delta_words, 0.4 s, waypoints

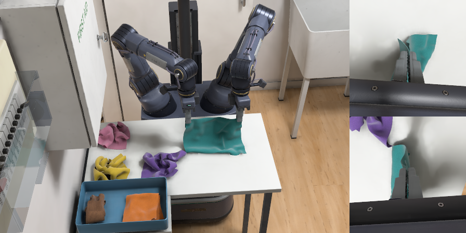R -6 1152 1281, 1 100 -9, -11 9 99, 2. L 196 1172 1300, 0 100 -9, 16 -9 -98, 2. Base. Camera 2169, -3 66 75, 100 5 0

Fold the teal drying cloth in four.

R right 17 up 47 near 44 tipnear 4 cw 3 close 2 L right 19 up 43 near 52 tipnear 4 cw 4 tipright 1 close 2 B500500500
